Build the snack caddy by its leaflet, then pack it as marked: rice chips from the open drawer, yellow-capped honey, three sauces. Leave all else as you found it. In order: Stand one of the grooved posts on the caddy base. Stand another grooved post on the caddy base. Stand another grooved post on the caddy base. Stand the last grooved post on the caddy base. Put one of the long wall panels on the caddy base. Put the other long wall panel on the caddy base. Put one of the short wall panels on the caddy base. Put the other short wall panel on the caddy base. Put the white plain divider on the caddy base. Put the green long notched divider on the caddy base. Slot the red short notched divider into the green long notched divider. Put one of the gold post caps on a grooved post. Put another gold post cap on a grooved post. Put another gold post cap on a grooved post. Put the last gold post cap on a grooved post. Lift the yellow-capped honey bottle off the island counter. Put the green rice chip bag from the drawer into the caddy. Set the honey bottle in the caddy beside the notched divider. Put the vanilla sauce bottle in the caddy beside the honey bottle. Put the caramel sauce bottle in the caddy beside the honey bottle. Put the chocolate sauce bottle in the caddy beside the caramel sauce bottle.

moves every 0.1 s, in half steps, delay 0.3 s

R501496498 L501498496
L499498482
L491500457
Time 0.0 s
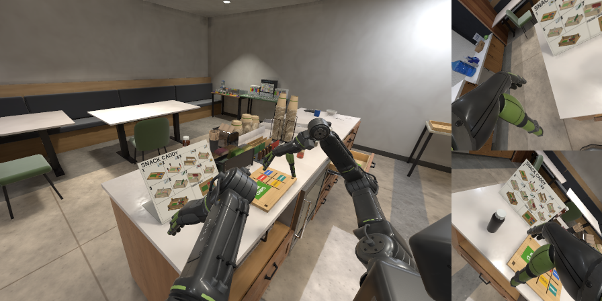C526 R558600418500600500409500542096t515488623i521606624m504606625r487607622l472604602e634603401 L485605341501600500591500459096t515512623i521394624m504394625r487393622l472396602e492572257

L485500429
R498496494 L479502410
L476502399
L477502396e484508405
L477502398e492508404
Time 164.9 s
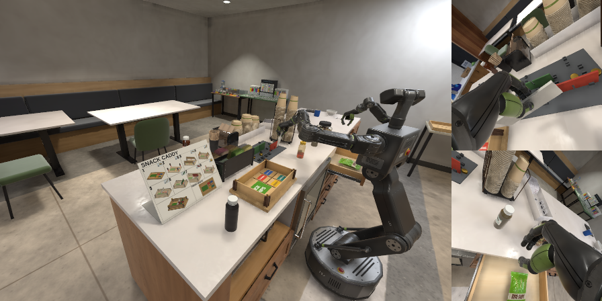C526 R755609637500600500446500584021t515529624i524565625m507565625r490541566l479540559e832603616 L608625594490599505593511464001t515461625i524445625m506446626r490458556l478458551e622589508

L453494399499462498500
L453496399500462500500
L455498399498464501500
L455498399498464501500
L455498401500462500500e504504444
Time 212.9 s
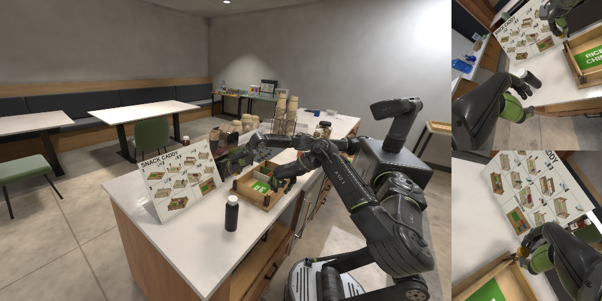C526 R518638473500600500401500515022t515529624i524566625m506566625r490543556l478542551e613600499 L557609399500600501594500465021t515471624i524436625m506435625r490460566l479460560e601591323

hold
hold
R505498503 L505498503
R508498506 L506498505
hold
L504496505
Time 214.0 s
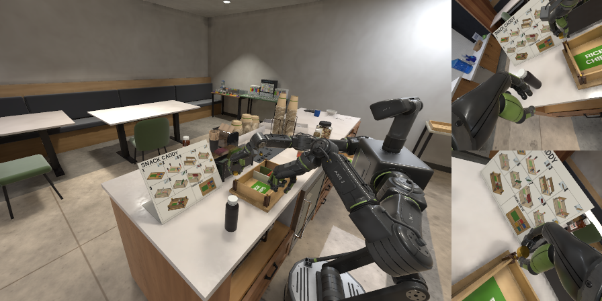C526 R519638473500600500401500515022t515528624i524566625m507565625r490543556l478542551e613600501 L557609400500600501594500465021t515471624i524436625m506435625r490460566l479460560e600591324

R512518505e505500517 L502498501
R507524504e500500506
R504526501e500502500
R502520501e499504496
R502512501e501502498
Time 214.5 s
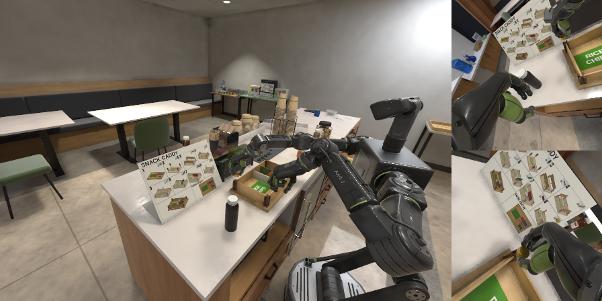C526 R520642474500600500401500515023t515528624i524565625m507565625r490543556l478542551e614601504 L557609400500600500594500465021t515471624i524436625m506435625r490460566l479460560e601591324

R504508501e499498496
R505504503e497494497
R503502503e499496496
R502502501e501496496
R504502501
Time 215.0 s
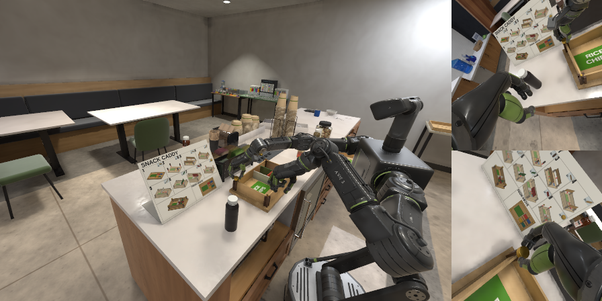C526 R520646474500600500401500515023t515528624i524565625m507565625r490543556l478542551e614601505 L557609399500600501594500465021t515471624i524436625m506435625r490460566l479460560e601591324

hold
hold
hold
hold
R502500501
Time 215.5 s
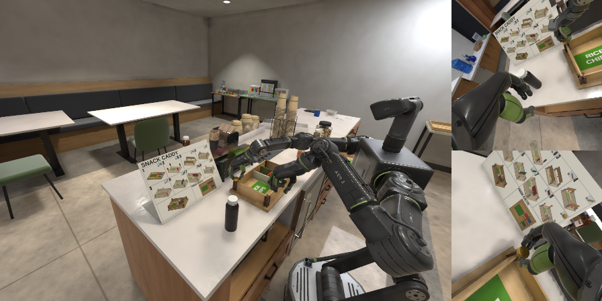C526 R520647474500600500401500515022t515528624i524565625m507565625r490543556l478542551e614600505 L557609399500600501594500465021t515471624i524436625m506435625r490460566l479460560e601591324

R502504501
R504506501
R504506501
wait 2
Rt501515496i499493498m499492497
Rt500505499i500498499m500497499
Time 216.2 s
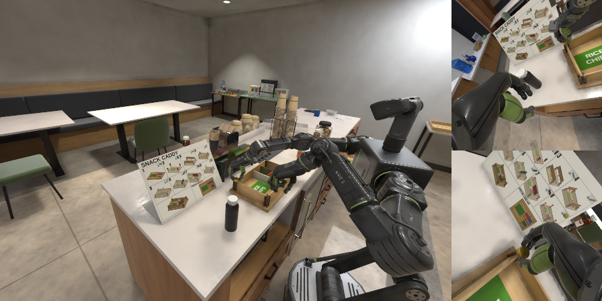C526 R520648474499600500401499515022t515528624i524565625m507565625r490543556l478542551e614601505 L557609399500600501594500465021t515471624i524436625m506435625r490460566l479460560e601591324

Rt500499500i500501500m500501500
Rt500497500i500503500m501503500
Rt500495500i500505500m500505500
Rt500491500i500510500m500509500r500498504l500499502
R502496501t500493500i500507501r500499503l501498505
Rt500496500r500498507l500499504
Rr500500504
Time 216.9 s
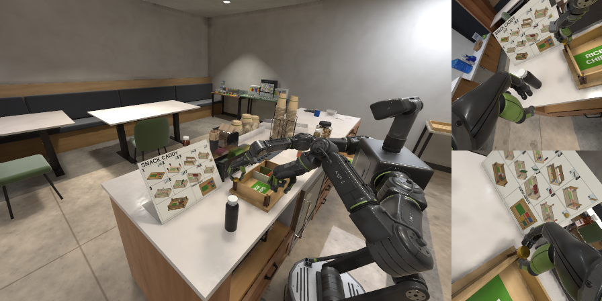C526 R520649474500600500401500515034t515522624i524571625m507571625r490543556l478541552e614601505 L557609400500600501594500465021t515471624i524436625m506435625r490460566l479460560e601591324

Rl501498503
Rr500500502l501498503
Rr500500502l501499503
R504494501r500500502
R504486501r500500502
